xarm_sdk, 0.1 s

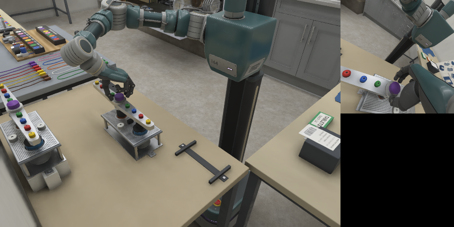R 479 -144 965, -1 0 -100, -98 21 1, 42, tips 15 18 124, 24 75 125, 6 75 125, -10 41 66, -22 39 59. Base. Camera 834 558 1458, -52 -61 -60, -76 65 -1
arm.set_servo_cartesian([479.0, -143.8, 964.7, 179.3, 0.0, -102.2])
arm.set_gripper_position(369)
arm.move_thumb(15.0, 18.5, 124.2)
arm.move_index(24.0, 74.8, 125.4)
arm.move_middle(5.9, 75.5, 125.5)
arm.move_ring(-9.8, 40.5, 66.1)
arm.move_little(-21.6, 39.0, 59.0)
base.move(0.0, 0.0, 0.0)

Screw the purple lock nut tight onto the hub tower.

arm.set_servo_cartesian([479.0, -144.1, 964.1, 179.4, -0.4, -103.5])
arm.set_gripper_position(313)
arm.move_thumb(15.0, 24.0, 124.2)
arm.move_index(24.0, 70.8, 125.4)
arm.move_middle(5.9, 71.5, 125.5)
arm.move_ring(-9.8, 40.6, 65.8)
arm.move_little(-21.4, 39.0, 59.0)
base.move(0.0, 0.1, 0.0)
